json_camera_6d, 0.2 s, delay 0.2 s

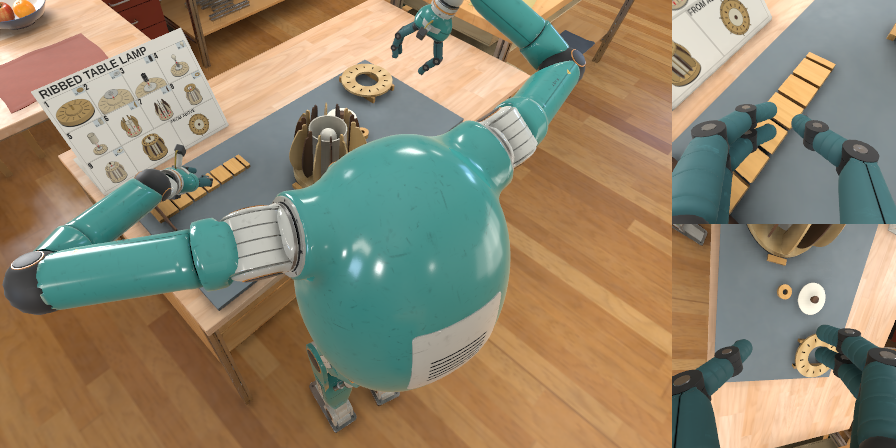R 190 -419 1118, -34 45 82, -80 -60 0, 59, tips 0 -39 146, 12 38 147, -12 37 147. L -356 -122 1125, 8 -19 98, 97 23 -4, 13, tips 0 16 146, 12 -15 147, -12 -14 147. Base. Camera 953, 2 -59 -81
{"right": {"position": [0.190, -0.419, 1.118], "rotation": [-0.494, 0.660, -0.565, -0.799, -0.601, -0.003], "gripper": 0.059, "thumb": [0.000, -0.039, 0.146], "index": [0.012, 0.038, 0.147], "middle": [-0.012, 0.037, 0.147]}, "left": {"position": [-0.356, -0.122, 1.125], "rotation": [0.214, -0.955, -0.206, 0.973, 0.226, -0.037], "gripper": 0.013, "thumb": [0.000, 0.016, 0.146], "index": [0.012, -0.015, 0.147], "middle": [-0.012, -0.014, 0.147]}, "base": [0.000, 0.000, 0.000]}

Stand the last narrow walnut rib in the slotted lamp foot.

{"right": {"position": [0.190, -0.419, 1.119], "rotation": [-0.494, 0.660, -0.566, -0.799, -0.601, -0.003], "gripper": 0.060, "thumb": [0.000, -0.039, 0.146], "index": [0.012, 0.038, 0.147], "middle": [-0.012, 0.038, 0.147]}, "left": {"position": [-0.436, -0.093, 1.105], "rotation": [-0.340, -0.897, 0.282, 0.930, -0.277, 0.242], "gripper": 0.013, "thumb": [0.000, 0.015, 0.146], "index": [0.012, -0.015, 0.147], "middle": [-0.012, -0.015, 0.147]}, "base": [0.000, 0.000, 0.000]}
